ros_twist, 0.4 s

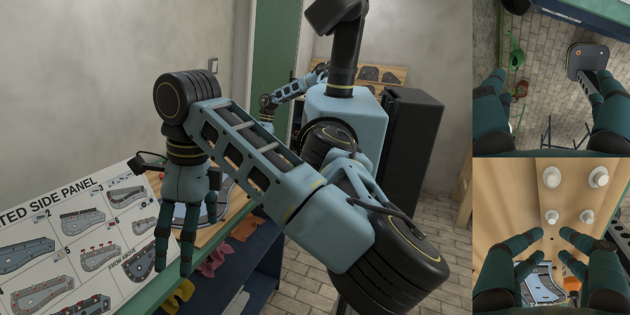R 298 -572 895, 7 25 -97, -97 26 0, 19, tips 18 -17 131, 19 18 131, -19 18 131, -19 -18 131. L 272 409 1124, 0 0 -100, 0 -100 0, 112, tips 19 66 131, 19 -66 131, -19 -66 131, -19 66 131. Base. Camera 118 825 1444, 19 -90 -38, -97 -22 5

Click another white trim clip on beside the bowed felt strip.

right_twist: {linear: {x: -0.001, y: 0.000, z: -0.054}, angular: {x: 0.00, y: 0.00, z: 0.00}}
right_gripper: {position: 0.009}
right_thumb: {thumb_x: 0.000, thumb_y: 0.013, thumb_z: 0.000}
right_index: {index_x: 0.000, index_y: -0.012, index_z: 0.000}
right_middle: {middle_x: 0.000, middle_y: -0.013, middle_z: 0.000}
right_ring: {ring_x: 0.000, ring_y: 0.012, ring_z: 0.000}
left_twist: {linear: {x: 0.000, y: 0.000, z: 0.000}, angular: {x: 0.00, y: 0.00, z: 0.00}}
left_gripper: {position: 0.112}
left_thumb: {thumb_x: 0.000, thumb_y: 0.000, thumb_z: 0.000}
left_index: {index_x: 0.000, index_y: 0.000, index_z: 0.000}
left_middle: {middle_x: 0.000, middle_y: 0.000, middle_z: 0.000}
left_ring: {ring_x: 0.000, ring_y: 0.000, ring_z: 0.000}
cmd_vel: {linear: {x: 0.000, y: 0.000}, angular: {z: 0.000}}
